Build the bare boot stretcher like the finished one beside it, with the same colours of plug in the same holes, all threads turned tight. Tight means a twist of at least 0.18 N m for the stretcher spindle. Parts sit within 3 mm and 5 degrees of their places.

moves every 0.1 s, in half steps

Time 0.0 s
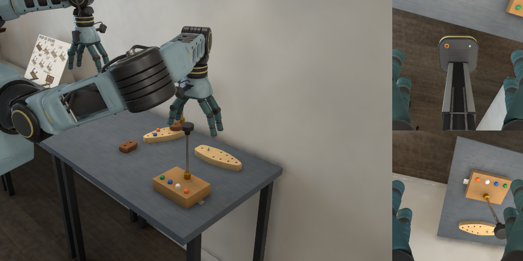C526 R501606473500600500413500549112t519434631i519566631m481566631r481434631e477552400 L415589540500600500587500451112t519566631i519434631m481434631r481566631e339547539

R496498499 L496500499
B502500504
B506499514
B511497529
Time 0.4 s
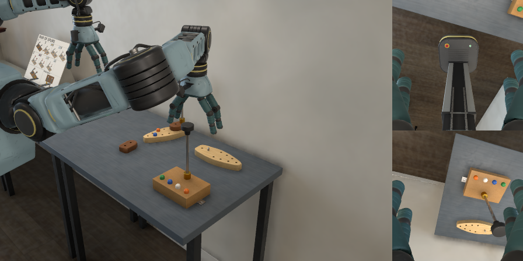C526 R500606478500600500411500547112t519434631i519566631m481566631r481434631e479552403 L412588542500600500588500453112t519566631i519434631m481434631r481566631e338547540

B517496543
B522495554
L499500504 B526494562
B528494569
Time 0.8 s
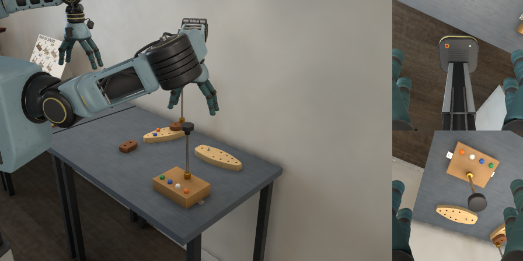C526 R499606510500600500405500531112t519434631i519566631m481566631r481434631e489552429 L401589559500600500595500469112t519566631i519434631m481434631r481566631e329547542

B530495573
B530495573
B528494570
R497498497 B526495565
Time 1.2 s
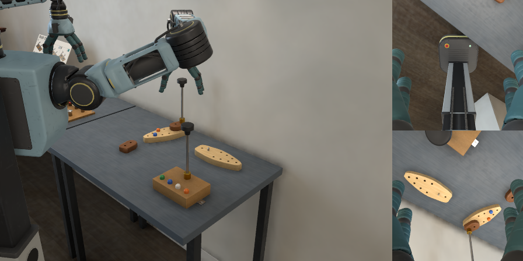C526 R488606548500600500400500509112t519434631i519566631m481566631r481434631e496552467 L382589575500600500600500490112t519566631i519434631m481434631r481566631e315547543

B523495557
B519496546
B513497533
B507498519
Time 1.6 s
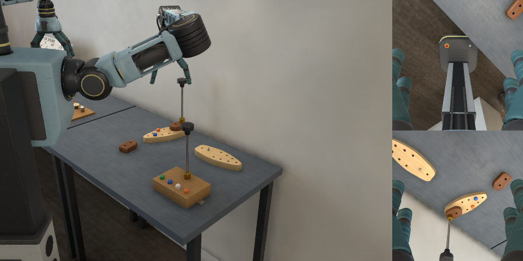C526 R478606570500600500400500497112t519434631i519566631m481566631r481434631e496552493 L369589583500600500600500503112t519566631i519434631m481434631r481566631e306547542

hold
hold
hold
hold
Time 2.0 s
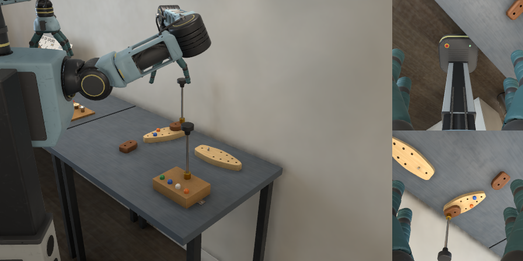C526 R478606569500600500400500496112t519434631i519566631m481566631r481434631e496552495 L369588581500600500600500503112t519566631i519434631m481434631r481566631e305547542

hold
hold
hold
hold
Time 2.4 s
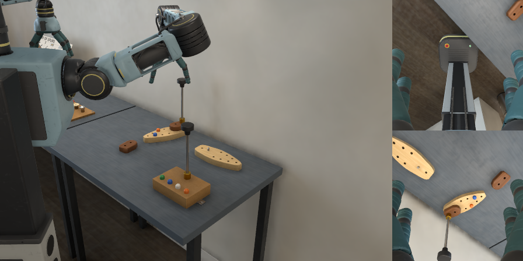C526 R478606570500600500400500496112t519434631i519566631m481566631r481434631e496552495 L369589582500600500600500503112t519566631i519434631m481434631r481566631e305547542

hold
R500498497
R506498497
R516498493501498501500
